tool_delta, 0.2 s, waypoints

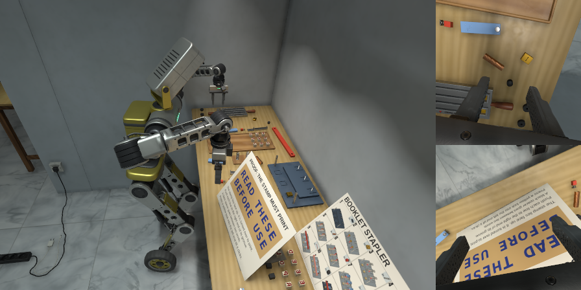R 27 685 713, 0 100 0, 4 0 100, 110. L 30 821 1448, 1 100 0, -100 1 -9, 50. Base. Camera 1009, 2 63 78, 100 -4 0

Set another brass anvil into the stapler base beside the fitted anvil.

R500500500 L506524540500500518500 B500500500
